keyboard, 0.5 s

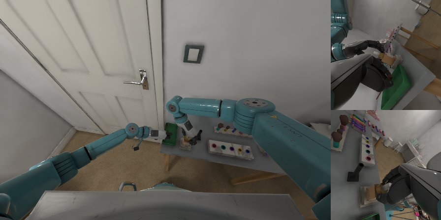R 126 574 265, 0 100 0, 64 0 -77, 36, tips 16 21 125, 21 72 125, 4 73 126. L 8 622 293, 44 84 32, -90 40 17, 9, tips 15 -33 124, 21 -57 125, 4 -57 125. Base. Camera 677, 0 78 63, 100 0 0

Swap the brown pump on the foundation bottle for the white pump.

R> x13 thumb -1 3 0 index 0 -7 1 middle 0 -11 0 L> x9
